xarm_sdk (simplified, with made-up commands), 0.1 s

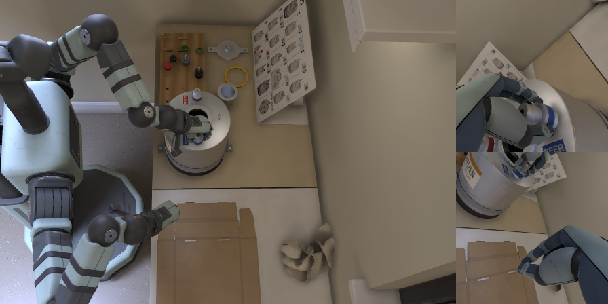R 360 -265 1048, 0 0 -100, 83 56 0, 0, tips 13 37 104, 14 46 105, 5 37 57, -8 35 50. L 482 -20 1011, 0 3 -100, -97 -23 0, 27, tips 12 -17 105, 20 -55 106, 5 -57 105, -8 -36 47. Base. Camera 372 -599 2264, 14 38 -91, 99 -14 9
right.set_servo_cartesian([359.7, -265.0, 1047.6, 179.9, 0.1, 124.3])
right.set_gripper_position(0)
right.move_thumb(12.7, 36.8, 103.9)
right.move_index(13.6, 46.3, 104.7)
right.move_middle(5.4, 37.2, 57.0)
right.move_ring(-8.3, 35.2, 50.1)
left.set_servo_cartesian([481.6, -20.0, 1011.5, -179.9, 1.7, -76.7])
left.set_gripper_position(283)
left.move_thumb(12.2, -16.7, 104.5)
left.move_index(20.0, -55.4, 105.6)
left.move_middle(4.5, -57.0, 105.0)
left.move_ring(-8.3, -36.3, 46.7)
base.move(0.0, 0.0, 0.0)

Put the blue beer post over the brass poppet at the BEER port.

right.set_servo_cartesian([360.0, -264.9, 1047.5, 180.0, 0.1, 124.3])
right.set_gripper_position(5)
right.move_thumb(12.6, 39.2, 103.0)
right.move_index(13.8, 43.7, 103.8)
right.move_middle(5.4, 37.2, 57.1)
right.move_ring(-8.2, 35.3, 49.6)
left.set_servo_cartesian([481.9, -19.7, 1009.4, -180.0, 1.7, -76.8])
left.set_gripper_position(122)
left.move_thumb(14.3, -32.7, 101.5)
left.move_index(19.0, -47.3, 103.6)
left.move_middle(4.6, -52.5, 103.0)
left.move_ring(-8.3, -35.5, 47.3)
base.move(-0.1, -0.1, 0.0)
